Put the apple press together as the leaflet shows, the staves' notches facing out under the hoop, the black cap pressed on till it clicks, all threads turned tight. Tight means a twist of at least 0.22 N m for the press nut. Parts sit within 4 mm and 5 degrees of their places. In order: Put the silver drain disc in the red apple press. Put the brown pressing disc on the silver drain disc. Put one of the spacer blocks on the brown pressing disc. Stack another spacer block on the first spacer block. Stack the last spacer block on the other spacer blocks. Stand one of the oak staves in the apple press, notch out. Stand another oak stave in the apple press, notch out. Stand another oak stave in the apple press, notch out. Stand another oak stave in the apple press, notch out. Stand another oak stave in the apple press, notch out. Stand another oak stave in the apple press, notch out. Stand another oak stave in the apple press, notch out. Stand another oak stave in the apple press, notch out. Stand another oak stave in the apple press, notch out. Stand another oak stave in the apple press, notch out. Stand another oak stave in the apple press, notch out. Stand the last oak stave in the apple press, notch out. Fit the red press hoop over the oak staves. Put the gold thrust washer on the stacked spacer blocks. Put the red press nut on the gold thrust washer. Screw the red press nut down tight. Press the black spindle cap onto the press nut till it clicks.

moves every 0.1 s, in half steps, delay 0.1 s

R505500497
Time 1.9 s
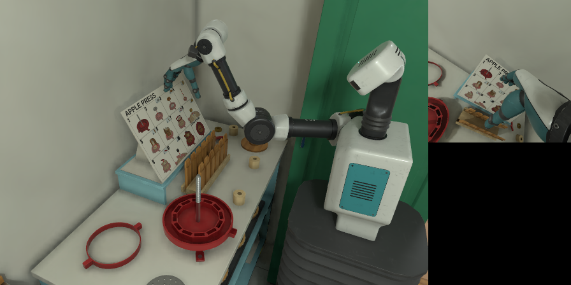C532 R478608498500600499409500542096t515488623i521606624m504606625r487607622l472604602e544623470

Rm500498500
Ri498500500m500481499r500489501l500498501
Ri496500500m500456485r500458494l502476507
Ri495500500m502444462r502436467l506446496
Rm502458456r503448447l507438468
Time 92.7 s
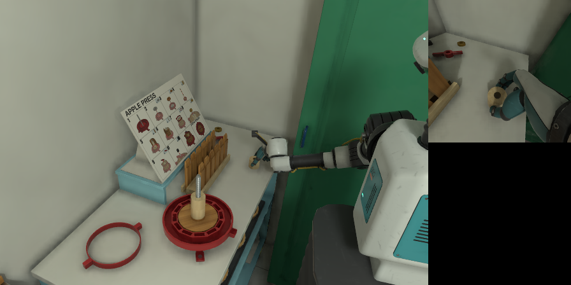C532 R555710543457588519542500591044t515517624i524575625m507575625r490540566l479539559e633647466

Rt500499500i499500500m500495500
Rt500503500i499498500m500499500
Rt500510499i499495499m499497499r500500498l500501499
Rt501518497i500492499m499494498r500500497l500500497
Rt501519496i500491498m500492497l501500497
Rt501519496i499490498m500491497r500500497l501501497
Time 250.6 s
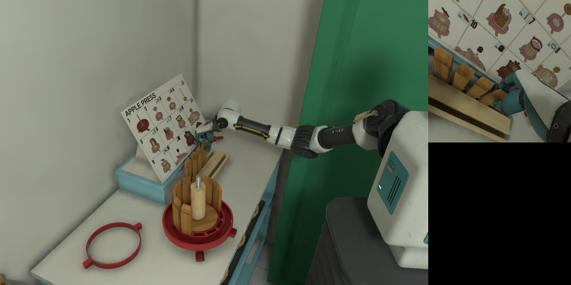C532 R496688536500600500409500542007t516534624i524556625m507556625r490540562l480537557e588643478

R516442491
R524444480500498500500
R535440458500492500500
R538440442500490500500
R532452439500490500500
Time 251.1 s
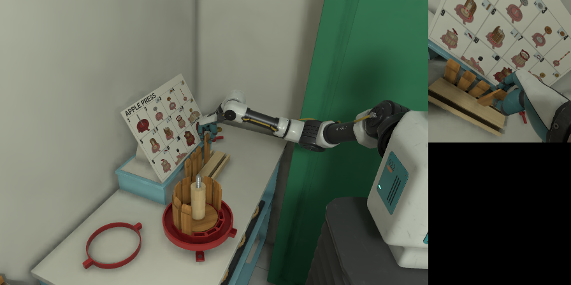C532 R501676530500600500408500538007t516534624i524556625m507556625r490540562l480537557e595641483

R522466451500492500500
R514482472
hold
hold
R505500497
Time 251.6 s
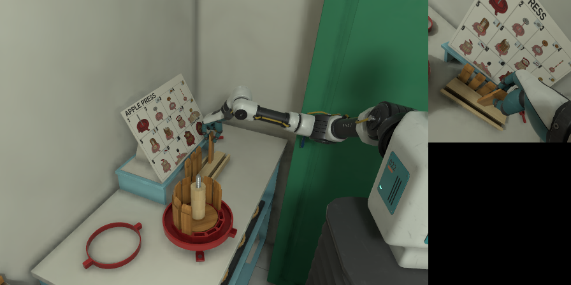C532 R504670522500600500406500534007t516534624i524556625m507556625r490540562l480537557e605637488

hold
R507498495500500500500 B498499503
B492496512
B482492526
B473487539
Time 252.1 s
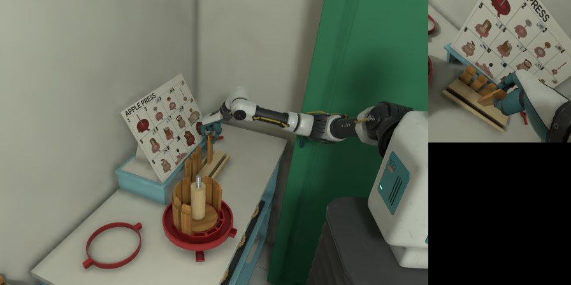C532 R502670520500600500405500532007t516534624i524556625m507556625r490540562l480537557e604636489

B466483550
B461481557
R508498502 B459480561
R506498499 B460480560
B462482555
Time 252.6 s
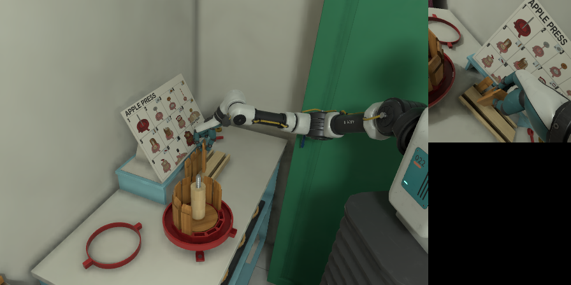C532 R496669503500600500401499511007t516534624i524556625m507556625r490540562l480537557e600636494

R496506501 B465485548
R495508505 B472489537
B481493525
R496506501
hold
